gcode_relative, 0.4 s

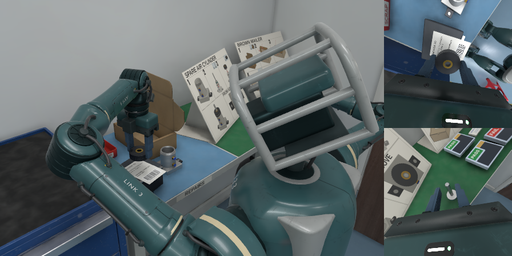R 398 -650 953, 58 -53 -62, -69 -72 -2, 34. L 462 48 1002, 0 0 -100, -98 -19 0, 57. Base. Camera -176 521 1493, 60 -65 -47, -73 -68 1

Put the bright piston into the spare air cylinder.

T1 G91 G1 X15.3 Y-16.0 Z-18.5 A0.1 B0.0 C-0.4 S25.8
T2 G91 G1 X0.0 Y0.0 Z0.0 A0.0 B0.0 C0.0 S46.9
